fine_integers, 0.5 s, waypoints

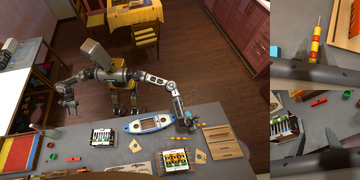R 436 -251 276, 69 5 -72, 7 -100 0, 50. L 335 751 50, -23 67 -71, 94 33 0, 33. Base. Camera 725 452 1226, -49 -20 -85, -15 98 -15
43647,-25127,27642,-28897,-999,-11555,5020,33534,75143,4979,-14062,-19892,-5860,3300,0,0,0

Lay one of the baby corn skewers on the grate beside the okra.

42106,-26941,28501,-29441,1241,-11692,5019,33576,75058,5033,-14170,-19843,-5886,3300,0,0,0
